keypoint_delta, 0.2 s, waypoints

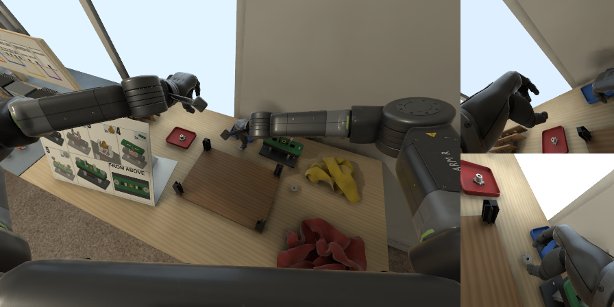R 44 568 443, 0 100 0, -29 0 96, 37, tips 15 21 125, 24 73 126, 7 73 126, -10 40 66, -22 39 59. L -111 373 450, 8 93 35, -24 36 -90, 26, tips 15 -18 125, 15 -75 126, 6 -43 74, -10 -40 66, -21 -39 60. Base. Head 2 55. Camera 625, 0 83 56, 100 0 0

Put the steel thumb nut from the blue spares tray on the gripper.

R502500500501500495498500504t500500500i500500500m500500500r500500500l500500500 L500500500500501496502498504t500500500m500500499r500500499l500500500 B500500500
